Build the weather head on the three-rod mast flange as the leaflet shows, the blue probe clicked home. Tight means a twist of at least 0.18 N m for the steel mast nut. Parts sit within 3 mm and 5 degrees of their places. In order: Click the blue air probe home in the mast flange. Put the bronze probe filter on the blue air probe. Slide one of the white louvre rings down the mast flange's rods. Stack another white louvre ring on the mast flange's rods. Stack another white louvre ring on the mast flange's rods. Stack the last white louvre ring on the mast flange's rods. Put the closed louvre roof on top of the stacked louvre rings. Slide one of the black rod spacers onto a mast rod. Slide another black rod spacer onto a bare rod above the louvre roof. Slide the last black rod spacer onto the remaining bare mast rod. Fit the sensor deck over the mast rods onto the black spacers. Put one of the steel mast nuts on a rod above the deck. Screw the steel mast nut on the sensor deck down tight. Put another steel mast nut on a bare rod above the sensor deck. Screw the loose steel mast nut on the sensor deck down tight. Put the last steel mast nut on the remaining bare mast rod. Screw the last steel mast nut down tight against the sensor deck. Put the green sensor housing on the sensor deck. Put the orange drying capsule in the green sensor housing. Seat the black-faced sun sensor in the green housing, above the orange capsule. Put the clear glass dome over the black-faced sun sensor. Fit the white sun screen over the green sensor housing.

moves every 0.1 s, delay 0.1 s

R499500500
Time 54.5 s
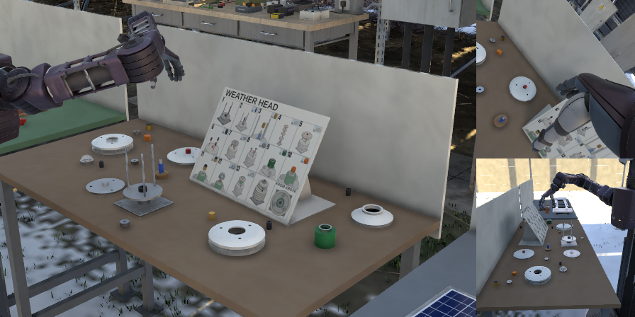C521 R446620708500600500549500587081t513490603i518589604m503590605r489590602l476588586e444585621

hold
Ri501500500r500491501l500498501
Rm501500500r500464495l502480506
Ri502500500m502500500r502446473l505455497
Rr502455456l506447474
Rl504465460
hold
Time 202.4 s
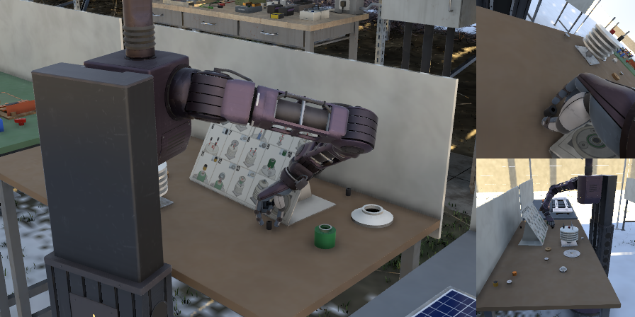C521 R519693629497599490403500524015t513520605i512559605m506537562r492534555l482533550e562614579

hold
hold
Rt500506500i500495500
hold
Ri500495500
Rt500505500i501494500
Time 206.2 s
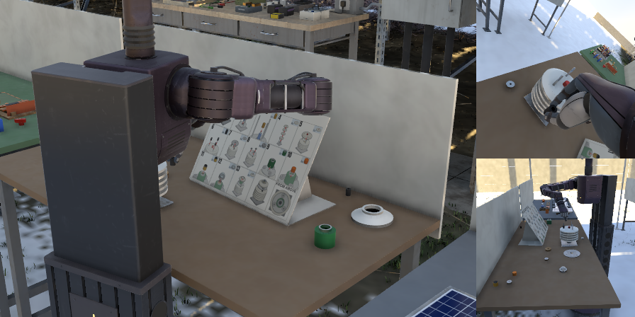C521 R457657651494599491410498543003t513528604i513551606m506537555r491535548l482534544e542608628

R459486513501503501500
R469495509500503501500
R484500505
hold
hold
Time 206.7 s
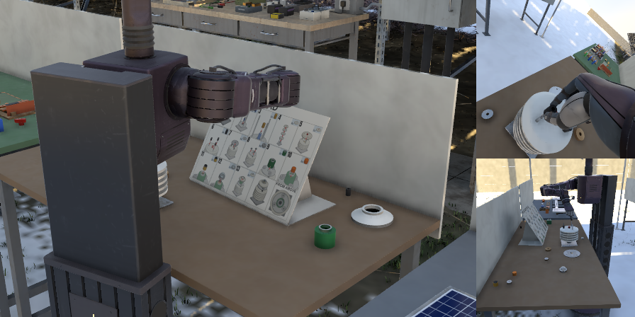C521 R436649658492599492413497549003t513528604i513551606m506537555r491535548l482534544e526608641

hold
hold
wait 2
R499501499
hold
hold
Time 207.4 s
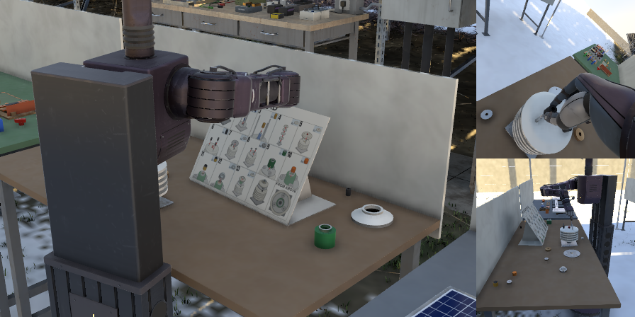C521 R436650658492599492413497548003t513528604i513551606m506537555r491535548l482534544e526608641

hold
R499502501
R499504501501500499500e499498501
R499507500
R499508500
R499506500
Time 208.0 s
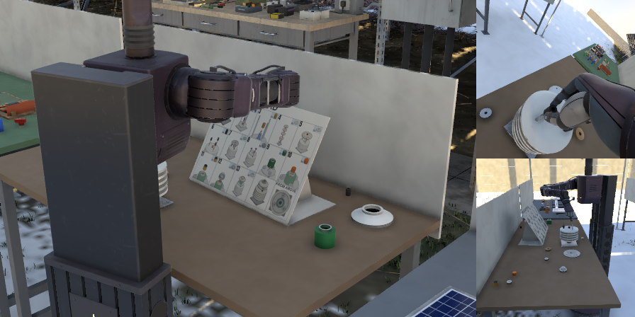C521 R436651658493599493413497548003t513528604i513551606m506537555r491535548l482534544e526608641

hold
hold
hold
R499505499
R499510499
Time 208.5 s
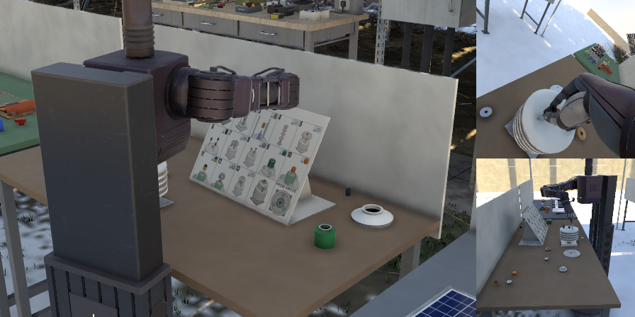C521 R436653658493599493413497548003t513528604i513551606m506537555r491535548l482534544e526609641

R499515500
R499517500
R499515500
R499512499
R499508499t499507498i501492497
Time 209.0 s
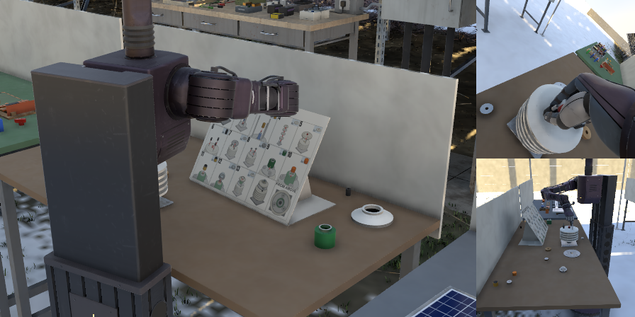C521 R436660658493599493413497548003t513528604i513551606m506537555r491535548l482534544e526614639

hold
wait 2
Rt500505499i501494499
Rt500502500i500498500
Rt500499500i500501500
R499500500t500497500i500503500
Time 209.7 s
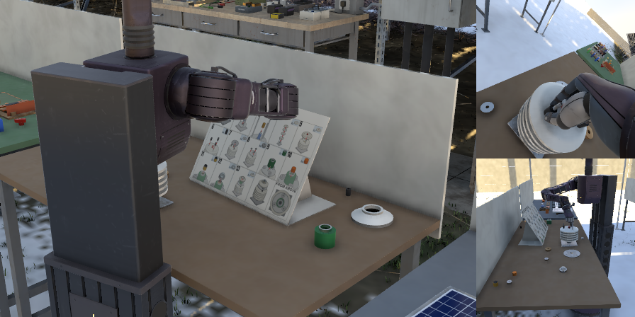C521 R436662658493599493413497548004t512528605i513551606m506537555r491535548l482534544e526616639

Rt500495500i500505500
Rt500493500i499506500m500500502r500499503l500500501
Rt500495500r500499504
Ri500502500m500500506r500499503l500499504
hold
